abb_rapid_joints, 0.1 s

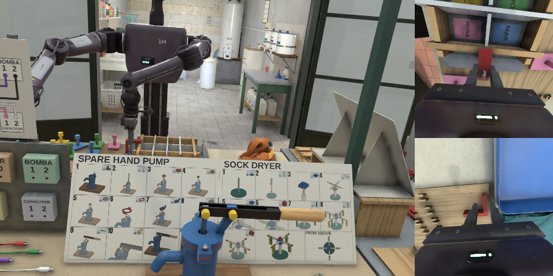R joints 84 40 -124 41 -59 24 -80, 573 -469 72, 0 0 -100, 0 -100 0, 27. L joints 88 -9 -116 95 -65 -4 103, 313 -93 88, 0 0 -100, 100 0 0, 26. Torso joints 834. Base. Camera 1819 78 664, -93 12 -34, 9 99 8
T_ROB_R: MoveAbsJ [83.7,39.6,-123.9,41.4,-59.1,23.9,-79.9], vmax, fine, tool0;
T_ROB_R: g_MoveTo 27.2;
T_ROB_L: MoveAbsJ [88.0,-9.1,-115.9,94.8,-64.7,-4.1,103.3], vmax, fine, tool0;
T_ROB_L: g_MoveTo 25.6;
Set_torso [834.4];
Set_base [0.0,0.0,0.0];

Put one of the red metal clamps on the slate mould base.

T_ROB_R: MoveAbsJ [83.7,39.5,-123.9,41.2,-59.1,24.0,-79.9], vmax, fine, tool0;
T_ROB_L: MoveAbsJ [88.0,-9.1,-116.0,94.6,-64.7,-4.1,103.2], vmax, fine, tool0;
T_ROB_L: g_MoveTo 40.6;
